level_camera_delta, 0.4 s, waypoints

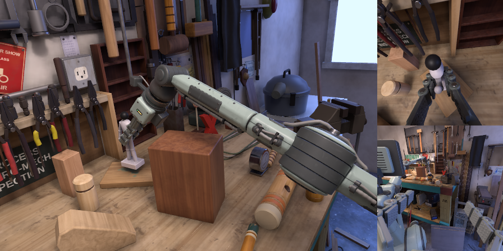R 979 262 558, -96 7 28, 29 22 93, 116. L -192 293 686, -60 72 36, 51 0 86, 16. Camera 419, -3 37 93, 100 8 0

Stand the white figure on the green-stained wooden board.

R500500500 L500503500500500500493
